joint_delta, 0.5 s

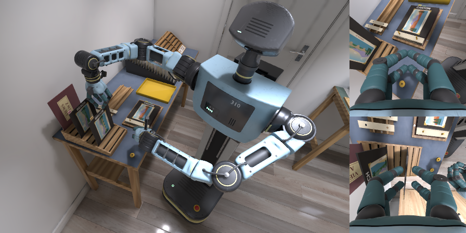R joints -43 82 53 106 -90 102 71, 367 -483 1054, -4 4 -100, -49 87 5, 16, tips 19 -16 131, 19 16 131, -19 16 131, -19 -16 131. L joints 65 -12 -93 69 -77 47 -160, 293 -294 939, -36 -66 -66, -75 62 -23, 0, tips 19 6 130, 19 -8 131, -19 -6 130, -19 7 131. Torso joints 755. Base. Camera 638 140 1667, -56 -39 -73, -66 74 11

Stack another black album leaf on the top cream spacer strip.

R491577451456537423573501t500500500i500501500m500500500r500499500 Lt500499500i500504498m500504499r500496498 B500500500
